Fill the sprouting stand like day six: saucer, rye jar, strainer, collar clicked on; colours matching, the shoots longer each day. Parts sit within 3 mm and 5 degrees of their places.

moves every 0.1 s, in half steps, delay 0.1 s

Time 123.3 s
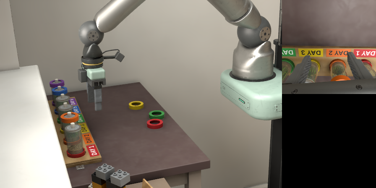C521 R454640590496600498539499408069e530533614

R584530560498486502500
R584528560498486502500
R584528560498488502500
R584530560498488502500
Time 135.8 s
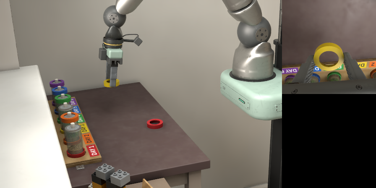C521 R460635628487599496527500404054e540519634

R427480432
R427480430
R428482429
R428488429
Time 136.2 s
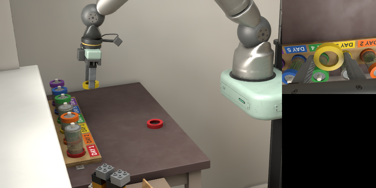C521 R444630612487599496527500404054e532527626

R429498431
R437518440
R449536454
R468542471
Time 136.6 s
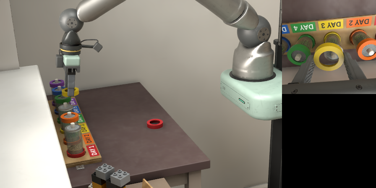C521 R430632598487599496527500404054e521540619

R485542486
R497524496
R500508500
hold
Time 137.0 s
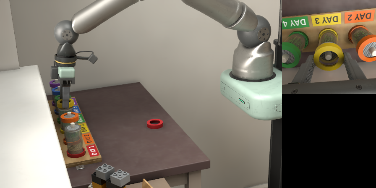C521 R427639595487599496527500404054e516547617

hold
R500504502
R500508502
R498512500
R500514500
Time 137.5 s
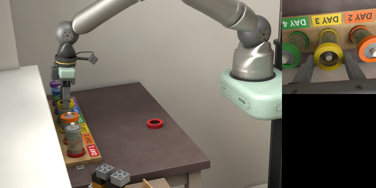C521 R427640595487599496527500404054e516548617

R500520500
R500530500
R502548500
R502564502
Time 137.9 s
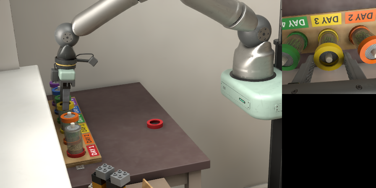C521 R426641595486599495528498404054e515548617

R500558502
hold
hold
R502526502
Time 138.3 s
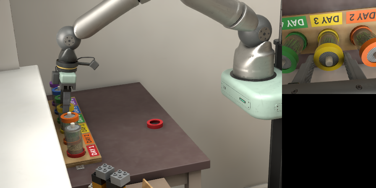C521 R426643595484599495527500404054e515549616

R500504500
R500496500
R500492500
hold
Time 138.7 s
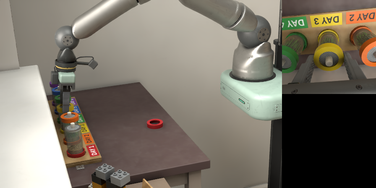C521 R426643595487599496527500404054e515549617

hold
hold
R502502500
R502504502
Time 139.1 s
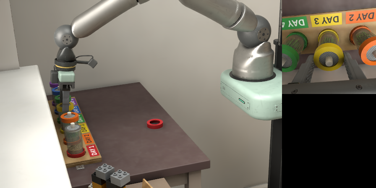C521 R426642595487599496527500404054e515549617

hold
R500502500500500500511
hold
hold
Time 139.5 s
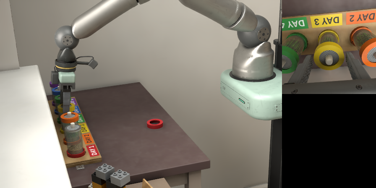C521 R426643595487599496527500404065e515549617

hold
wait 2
R504478501
R515456503500500498504
R544464506502500498500
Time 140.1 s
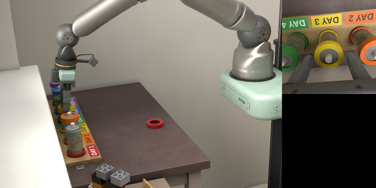C521 R427640595487599496527500404067e516548617

R573488509501500496500
R594508512501500496500e552442497
R602522514501500496500
R604530514503500493500
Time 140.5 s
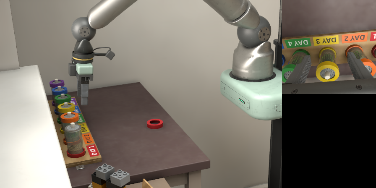C521 R444638598489599497527500404069e525536617

R604532516503500493500
R604534514501500494500
R606534514501500494500
R604536514503500493500
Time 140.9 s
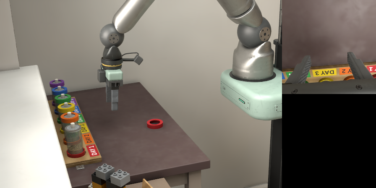C521 R468645601493600498528500404069e535527618

R602536514503500493500
R600538515501500494500
R594538514501500494500
R573534509
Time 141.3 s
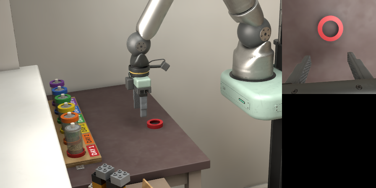C521 R490654604498600499527500404069e542522619

R548530506501500496500
R523518504
R506506501
hold
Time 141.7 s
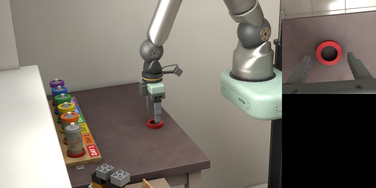C521 R499659605500600500527500404069e543522618

hold
R500518500
R500536500
R500534500
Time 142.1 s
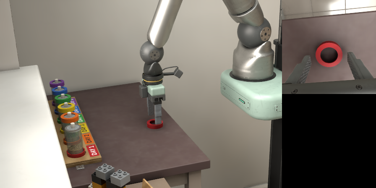C521 R500662605500600500527500404069e542523618

R500520500
R500510500
hold
hold
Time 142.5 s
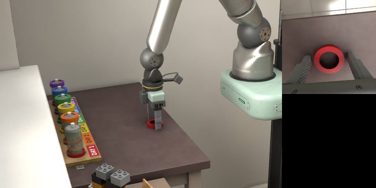C521 R499666605500600500527500404069e538526616

R500500500500500500479
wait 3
R500500500500500500491
hold
hold
R498472498
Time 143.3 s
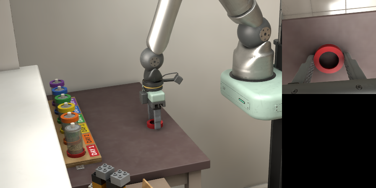C521 R499666605500600500527500404054e538526616

R493442495
R481428483
R462428468
R447436455
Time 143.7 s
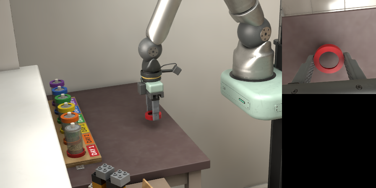C521 R497655604500600500527500404054e544521618

R438448446
R431460441
R426466440
R426470438
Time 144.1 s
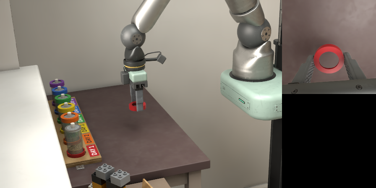C521 R484643592500600500528500404054e545522615

R426470438
R426472438e469540465
R426472438
R428472436
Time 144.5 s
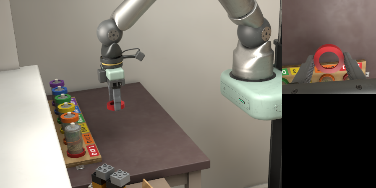C521 R467636579500600500527500404054e538530608

R426474440
R424480438
R424490438
R435512445
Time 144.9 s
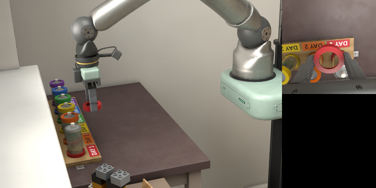C521 R451631565501600500527500404054e528543602

R448530457
R467538473
R486538488
R497522494
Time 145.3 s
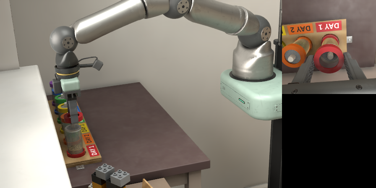C521 R439636555501600500527500404054e518562597

R498508498
hold
hold
R500504500
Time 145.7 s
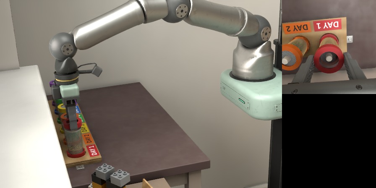C521 R439639555500600500527500404054e517564597

R500508500
R500512500
R500514500
R500520500
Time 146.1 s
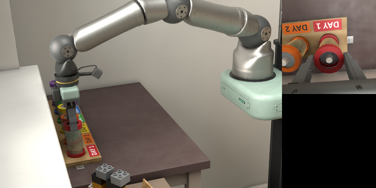C521 R439641555500600500527500404054e517565597

R500528500
R500536500
R500550500
R502554500
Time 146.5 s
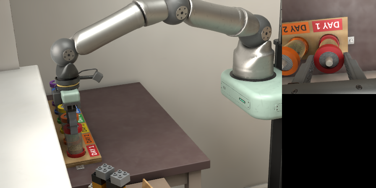C521 R439643555499600499528500404054e517566597

hold
hold
R500526500
R500504500
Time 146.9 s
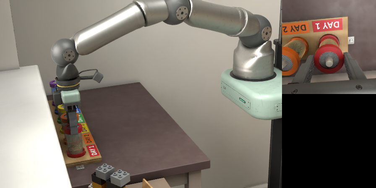C521 R439643555499600499528500404054e517566597

R500496500
R500492500
hold
hold
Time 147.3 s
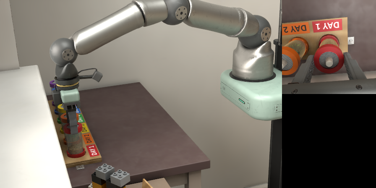C521 R439643555500600500528500404054e517566597

hold
R502502500
R502504500
R502504500
R502502502500500500511
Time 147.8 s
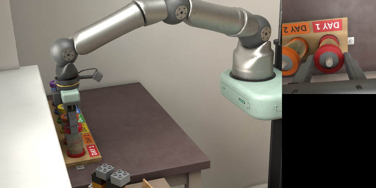C521 R439643555500600500527500404054e517566597

hold
R500500500
hold
hold
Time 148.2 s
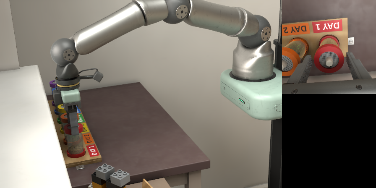C521 R439643555500600500528500404065e517565597

hold
R504478501
R513456504500500500506
R536444510
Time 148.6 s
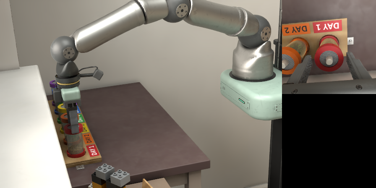C521 R440640555500600500527500404066e517564597

R558444516
R573440522
R573446523
R560458518
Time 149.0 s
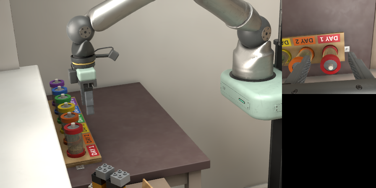C521 R453627559500600500528500404071e528545600

R543472511
R521486506
hold
hold
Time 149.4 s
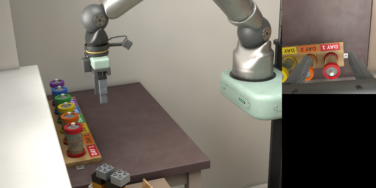C521 R461622561500600500527500404071e536535603

hold
hold
hold
hold
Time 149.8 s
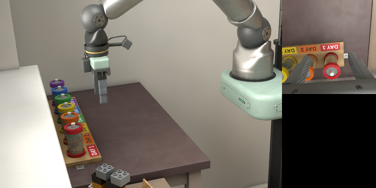C521 R461622561500600500527500404071e536535603

hold
hold
hold
hold
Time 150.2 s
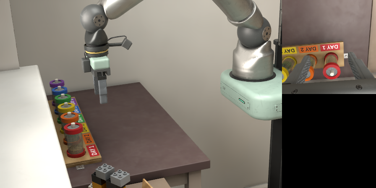C521 R461622561500600500527500404071e536535603

done
